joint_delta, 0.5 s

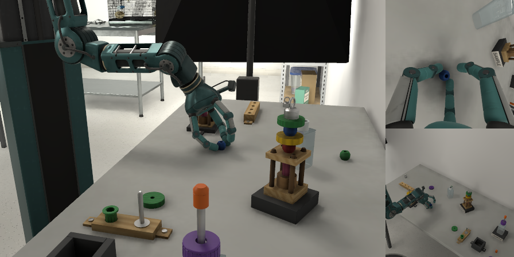R joints -31 2 90 25 -64 70, 461 225 24, 63 3 -77, 43 -84 32, 34, tips 0 -25 152, 22 13 152, -22 13 152. Torso joints 756. Base. Camera 1097 -422 372, -72 62 -33, 66 75 -1

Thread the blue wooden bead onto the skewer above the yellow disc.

R500500498500501499485t500507498i491495498m508495498
